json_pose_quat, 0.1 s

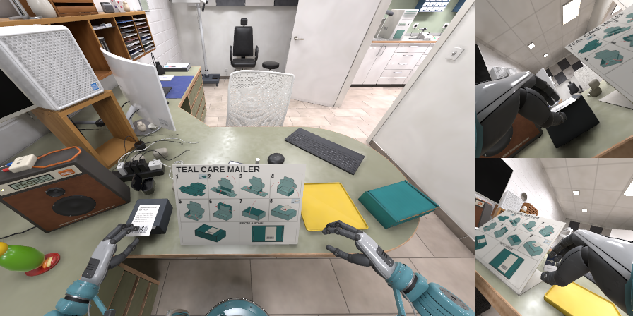R 320 -275 866, 44 64 -63, 70 20 69, 34, tips 15 22 125, 21 72 126, 4 72 125. L 336 337 835, 77 -23 -60, -62 -3 -79, 28, tips 15 -25 124, 21 -69 126, 4 -68 125. Base. Camera 147 1 1375, 72 1 -70, 1 -100 0
{"right": {"position": [0.320, -0.275, 0.866], "rotation": [0.024, 0.465, 0.774, 0.429], "gripper": 0.034, "thumb": [0.015, 0.022, 0.125], "index": [0.021, 0.072, 0.126], "middle": [0.004, 0.072, 0.125]}, "left": {"position": [0.336, 0.337, 0.835], "rotation": [0.230, -0.603, 0.659, -0.386], "gripper": 0.028, "thumb": [0.015, -0.025, 0.124], "index": [0.021, -0.069, 0.126], "middle": [0.004, -0.068, 0.125]}, "base": [0.000, 0.000, 0.000]}

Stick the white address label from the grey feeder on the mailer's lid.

{"right": {"gripper": 0.035, "index": [0.021, 0.071, 0.126]}, "left": {"position": [0.343, 0.335, 0.832], "thumb": [0.015, -0.026, 0.125], "index": [0.021, -0.068, 0.125]}}
